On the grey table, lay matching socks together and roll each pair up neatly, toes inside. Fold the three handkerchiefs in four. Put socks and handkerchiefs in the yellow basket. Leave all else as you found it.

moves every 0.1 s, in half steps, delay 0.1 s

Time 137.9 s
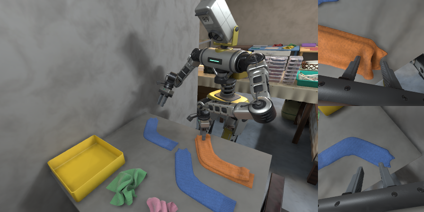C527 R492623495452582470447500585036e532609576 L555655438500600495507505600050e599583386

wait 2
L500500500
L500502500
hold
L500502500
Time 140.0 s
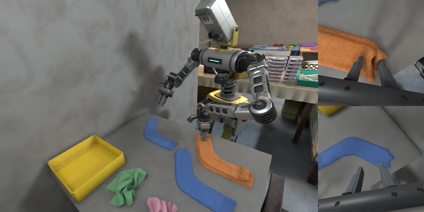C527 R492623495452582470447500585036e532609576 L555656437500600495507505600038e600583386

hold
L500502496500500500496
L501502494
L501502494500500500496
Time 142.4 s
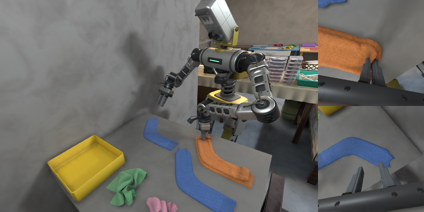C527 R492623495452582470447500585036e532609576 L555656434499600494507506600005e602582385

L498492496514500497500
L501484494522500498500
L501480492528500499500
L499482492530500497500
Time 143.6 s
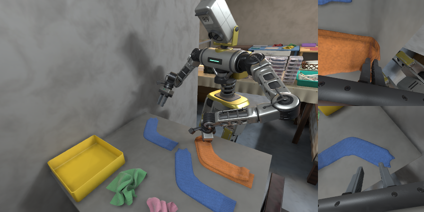C527 R492623495452582470447500585036e532609576 L555650429504588547507453588005e616577380

L499502494528500497500
L499504494528500499500
L501506494530500499500
L499508494530500497500
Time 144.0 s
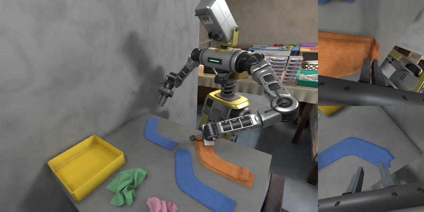C527 R492623495452582470447500585036e532609576 L554650428505574567506433574005e617580381

L499510494524500498500
L500506496516500500500
L500504498510500499500
L500502500
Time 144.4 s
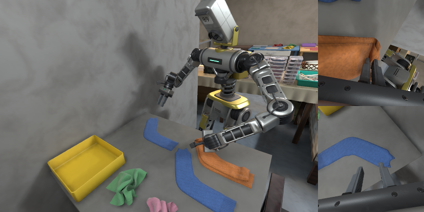C527 R492623495452582470447500585036e532609576 L554652427506562578505422562005e615584383

hold
hold
hold
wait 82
L500496500500500500512
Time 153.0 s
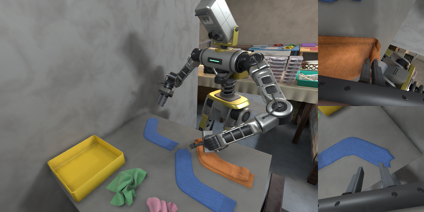C527 R492623495452582470447500585036e532609576 L554652427506561579505421561005e615584383

L500492500
L500486496
L501484494
L499482490
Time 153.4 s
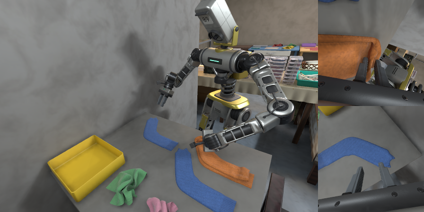C527 R492623495452582470447500585036e532609576 L554650426506561579505421561017e616584383

L498482484
L498484478
L498488476
L498492480
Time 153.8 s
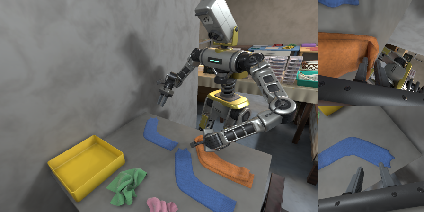C527 R492623495452582470447500585036e532609576 L554646422506561579505421561017e616582382

L499496486e494488495
Le496492498
hold
L500500500
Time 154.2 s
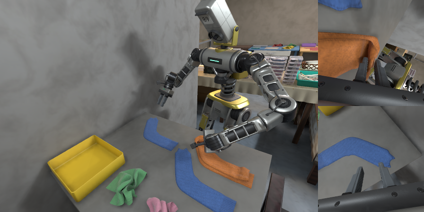C527 R492623495452582470447500585036e532609576 L554646420506561579505421561017e616580381

hold
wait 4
L500500502496500500527
L500498502490500501500
L500494502480500502500
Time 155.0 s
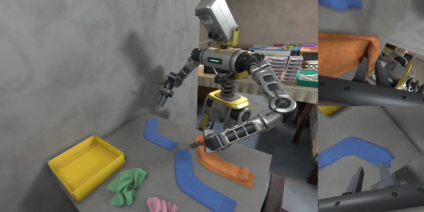C527 R492623495452582470447500585036e532609576 L554646420506562578505422562035e616580382

L500494504474498501500
L499494506470498501500
L499494506468500503500
L500492504468500503500
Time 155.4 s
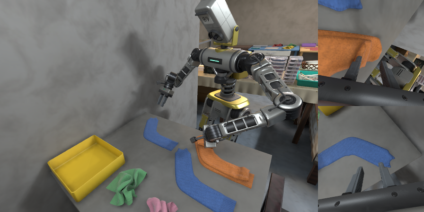C527 R492623495452582470447500585036e532609576 L554644421505575566505434575044e618576380

L502494504470500501500
L501496506470500501500
L499496506470500501500
L501496508470498501500
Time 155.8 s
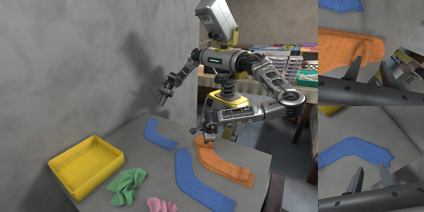C527 R492623495452582470447500585036e532609576 L554643422503589546506454588044e619573379

L499498508470498503500
L501500508470500503500
L499498508470500503500
L501498508468500501500
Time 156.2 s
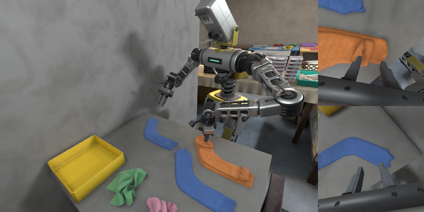C527 R492623495451582470447500585036e532609576 L554643423501597525506475597044e616572379

L501500508468500501500
L499500508470500501500e459502506
L501502508470500501500
L501502510468500501500
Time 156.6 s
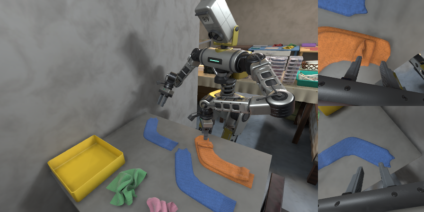C527 R492623495452582470447500585036e532609576 L554642425500600502506498600044e609573380

L501502510468500503500
L501502510470500503500
L501502510470500501500
L501502512470500501500
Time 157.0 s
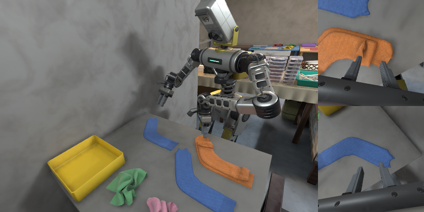C527 R492623495451582470447500585036e532609576 L554643427499598481505519598044e599576383

L501504512470500501500
L501504510468500501500
L501504510470500501500e444510539
L501502510478500502500e453498530
